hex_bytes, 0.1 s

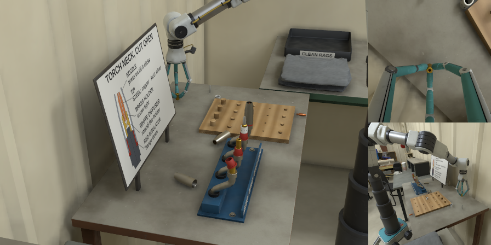R -48 831 1752, 0 100 0, 7 0 -100, 10, tips 0 -11 199, 10 6 199, -9 6 199. Base. Camera 869, -1 48 88, 100 2 0

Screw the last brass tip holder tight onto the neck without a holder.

7FE8027F0800800800FFF800800800800800800800800800800800800
